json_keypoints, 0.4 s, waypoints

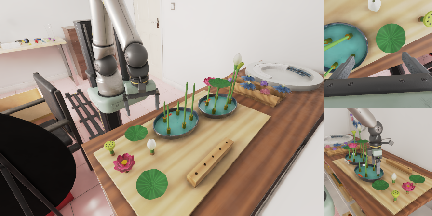R 414 -16 154, 0 1 -100, -36 -93 -1, 110. Camera 894 -286 532, -65 50 -56, 62 78 -3
{"arm": {"points": [414.3, -16.5, 273.6, 437.6, 45.1, 154.1, 391.3, -76.3, 153.1]}}

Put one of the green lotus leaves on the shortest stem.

{"arm": {"points": [414.7, -61.4, 208.8, 438.1, -0.4, 89.0, 391.7, -121.8, 88.6]}}
